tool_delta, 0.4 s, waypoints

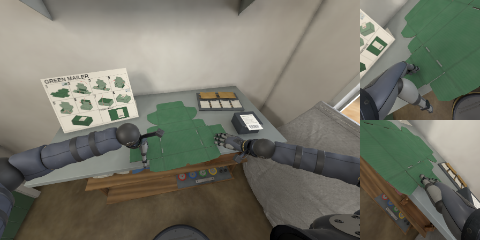R 243 599 363, -3 100 6, -45 -7 89, 28, tips 56 104 75, 26 140 101, 5 153 102, -18 145 97, -40 121 88. L -162 547 316, 6 96 -27, 19 -28 -94, 96, tips 15 12 123, 21 -106 124, 4 -106 125, -13 -107 122, -28 -104 102. Base. Camera 1428, 0 70 71, 100 0 0

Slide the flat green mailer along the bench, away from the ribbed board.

R500499509500500500501t501500500i501504495m500500500r500500500l500502498 L500498508502500500500 B500500501
